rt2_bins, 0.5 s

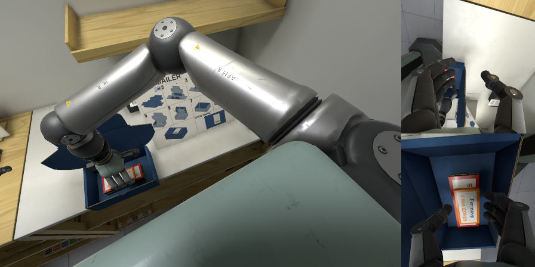R 423 127 81, -2 0 -100, -100 8 2, 61, tips 0 -41 145, 23 38 146, 0 38 147, -23 38 146. L 519 365 273, 5 -4 -100, 100 3 5, 49, tips 0 34 145, 23 -33 146, 0 -33 146, -23 -33 146. Base. Head -29 58. Camera 116 -30 671, 46 -26 -85, -49 -87 0

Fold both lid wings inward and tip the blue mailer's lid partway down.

0 109 60 168 128 124 128 120 128 129 128 128 128 128 128 128 128 128 128 128 128 128 128 128 128 128 154 128 128 128 128 128 128 128 128 128 128 128 128 128 128 128 128 128
